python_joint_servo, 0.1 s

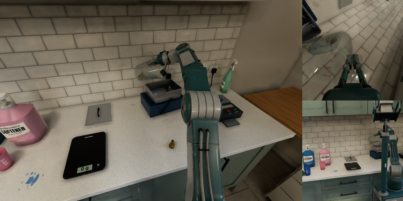R joints 18 41 47 63 72 -24, 728 -52 1229, 58 70 -42, -23 64 73, 3. Base. Camera 27 131 1499, 78 -21 -59, -26 -96 0
arm.servo_j([0.315, 0.708, 0.814, 1.093, 1.249, -0.417])
arm.gripper.move(0.003)
base.move(0.000, 0.000, 0.000)

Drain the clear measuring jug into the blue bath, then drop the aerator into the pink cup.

arm.servo_j([0.335, 0.681, 0.910, 1.196, 1.228, -0.517])
arm.gripper.move(0.000)
